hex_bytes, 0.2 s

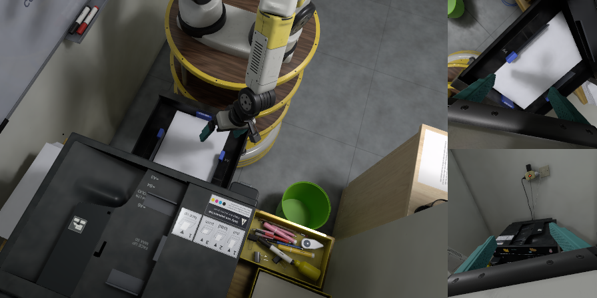R -205 571 665, 0 12 -99, -100 4 0, 110. L 46 1035 466, -32 95 2, -91 -31 -27, 110. Camera 1204, 5 93 37, 100 -6 0

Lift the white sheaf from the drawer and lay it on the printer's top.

7FF8057FE8008008000008228369258C586192C000
